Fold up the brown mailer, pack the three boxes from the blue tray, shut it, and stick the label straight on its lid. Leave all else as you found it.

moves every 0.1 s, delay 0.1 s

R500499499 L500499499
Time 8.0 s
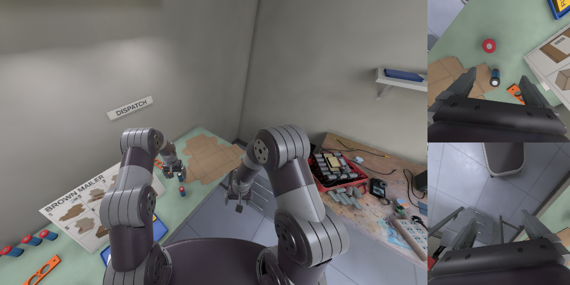C544 R528679325500600501400500500094e535556301 L444685366500600501400500500094e448574321

B501498502
B505492507
B510484514
B516476521
B521469528
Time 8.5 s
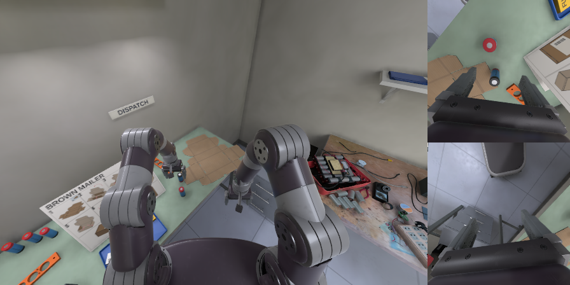C544 R529679326500600501400500500094e537557302 L445685367500600501400500500094e449574322

B525462535
B529455541
B533451545
L501499499 B537446549
B539443552
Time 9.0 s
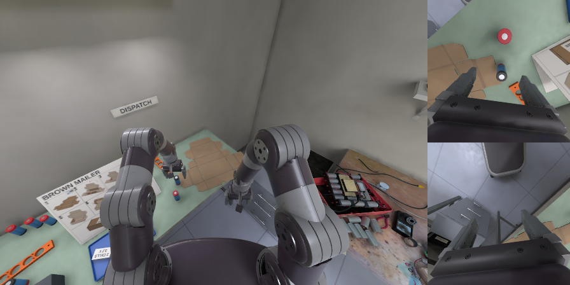C544 R529679326500600501400500500094e535557302 L444685367500600501400500500094e448574322

B540441554
B541440555
B542439556
B540441554
B539443552
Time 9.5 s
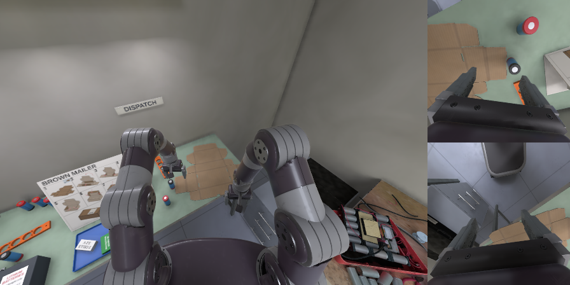C544 R528679325500600501400500500094e535556301 L444685366500600501400500500094e447574321

B537447549
B534451545
B530455541
B525461536
B521468529
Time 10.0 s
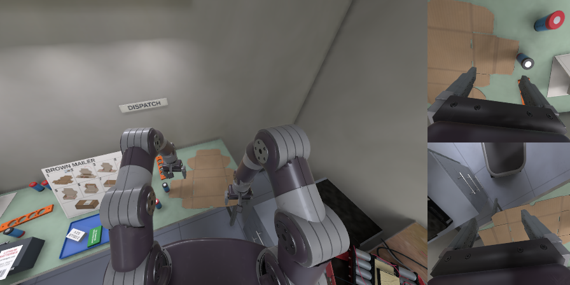C544 R528679325500600500400500500094e534556300 L444685366500600501400500500094e447574320

R499499498 B516475522
B511483515
B505491508
hold
hold
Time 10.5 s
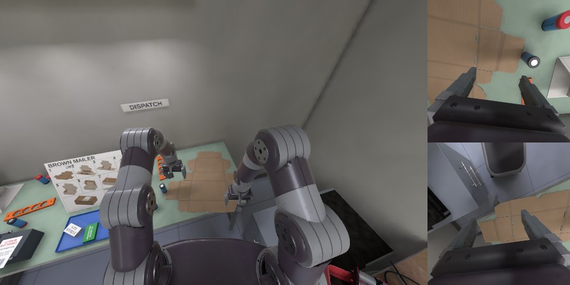C544 R528679325500600501400500500094e534556300 L444685366500600501400500500094e447574320

hold
hold
hold
hold
hold
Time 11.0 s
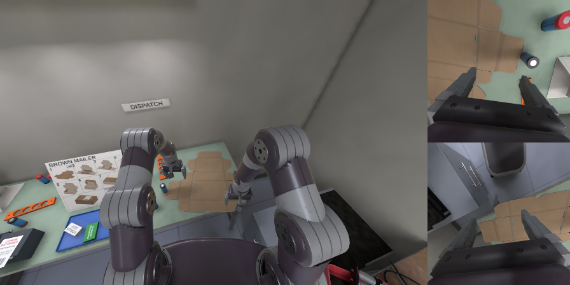C544 R528679325500600501400500500094e535556301 L444685366500600501400500500094e448574321

hold
R501500502503493501494 L505498500507501500481
R502501506507487501489 L511497502515503501462
R503501507509484501500 L515494503519504501500
R503501507509484501494 L517492502519504501482
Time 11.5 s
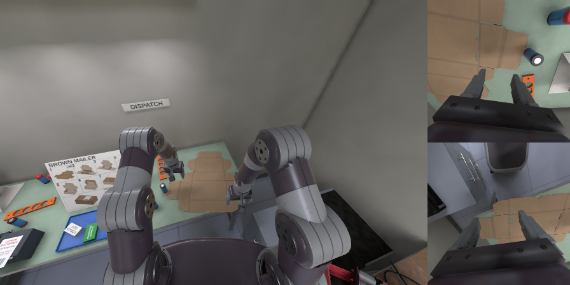C544 R529680327498600508401499485083e536556300 L448684367499599517400499503056e450570317

R503500508508484500500 L517490502518504501500
R503500508508484499494e504503492 L518488502518505500482e506494494
R503499508509484499500 L519486501518505499500
R503499507510484498495 L522484499518505499480
R504498507510485497500 L524483498517506499500
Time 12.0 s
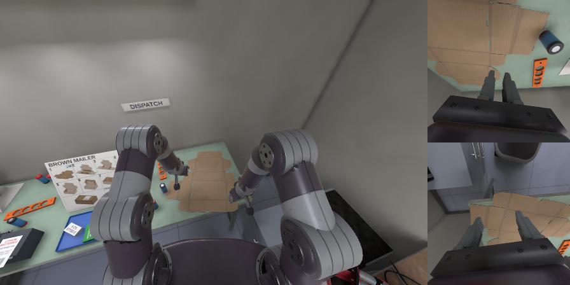C544 R530680332494597522410505457066e538558297 L457678368502588548401496511000e455564311

R505498507510485496494 L526486497515506497500
R505497508509485496500 L525500498505504492500
R504497508508486496500 L520514499495501489500
R502498505506491498500 L511514500493500492500
Re510519458 Le498506500
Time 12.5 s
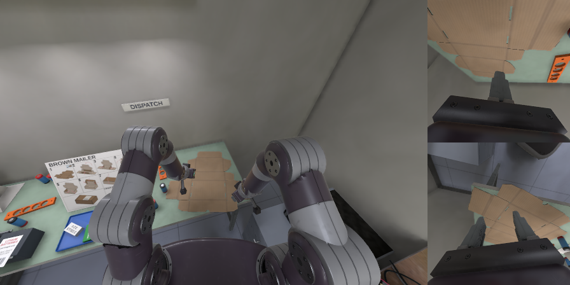C544 R532679336493593535423517439060e540559294 L468678368514584553401507515000e458565312

R499499499501498500494 L501503498498500498500
R500498500503495499500 L505507497496500496500
R503497503505492497500 L509513499493500493500
R504497505506490496495 L512518500491500491500
R505496507508489494500 L514521500489500489500
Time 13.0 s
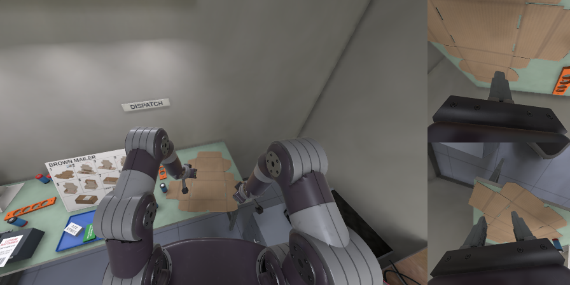C544 R533678337492591540430524432049e541559294 L471684368522587545403517514000e457569317

R505496506509487494494 L516523498487500488500
R505496504510486493500 L517524497486500487500
R504498503510486494497 L518524498487500487500
R501503500509486495500 L517524498487500487500
R497510496507485496500 L517524498487500487500
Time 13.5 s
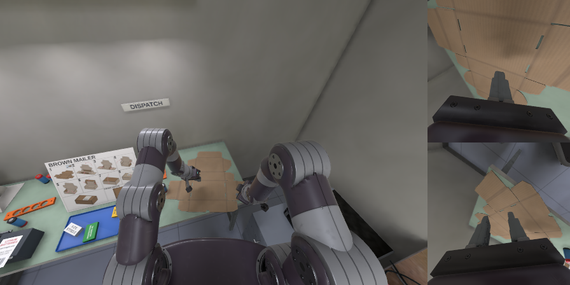C544 R534677340490584553452542423040e542561294 L480697368541588524409541508000e455582328

R491518490506483498500e503522499 L516523498487500488500e497520511
R487524484505482500500e503527504 L513522499489499489500
R485527481504482501500e502529512 L508520499493499493500e496520507
R485528482503483501500 L503516499e499520506
R485528482504482501500 L501514500500500499500
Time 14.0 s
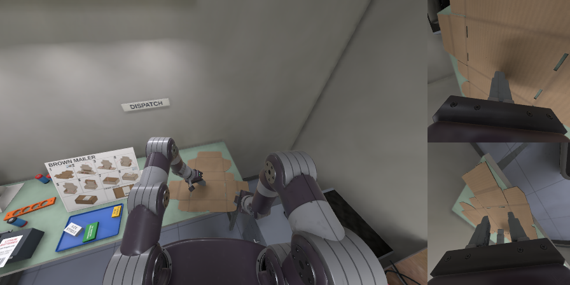C544 R528690333474580554477550416040e543574298 L485708367554584511416554500000e454596334

R485528481504482501500 L500513499
R485527481504482501500 L500507499
R487524483503484500500 L502503498
R492515490 L510503498
R497505496500497500500 L518503497
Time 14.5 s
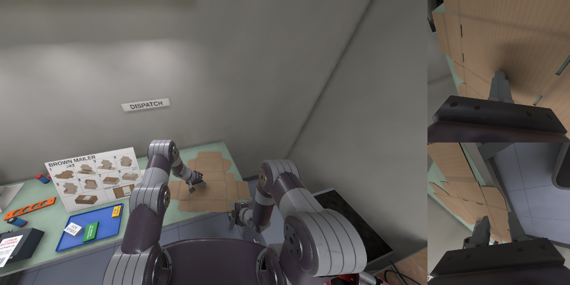C544 R522702325460577550500555416040e545589304 L487711368554583511416555500000e454598335

L522503496
R502499500 L524503496
L524503496
L523503497
L524503496
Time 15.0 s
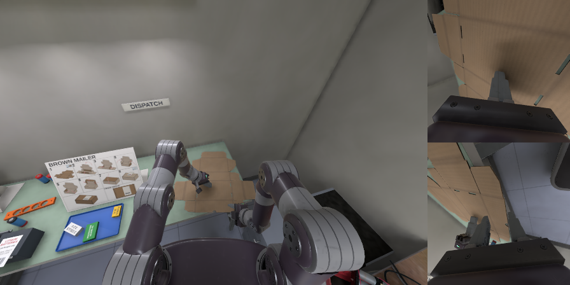C544 R522702325459577550500554416040e545589304 L497711367554583511416554500000e462598334

L524503496
L524503496
L521503496
L513503496
L506503498
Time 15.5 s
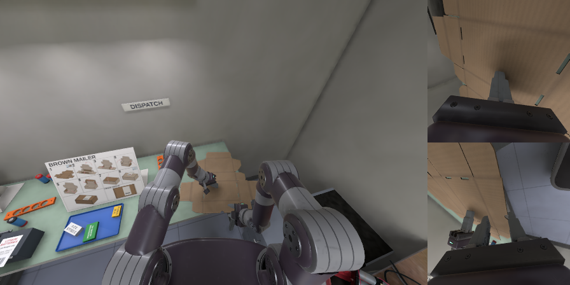C544 R522702325460577550500554416040e545589304 L506711366554583511416555500000e469599333

hold
hold
R501520500500498500500
R502537502500497500500
R502531511500497500500e506532516 Le501503501
R501510519
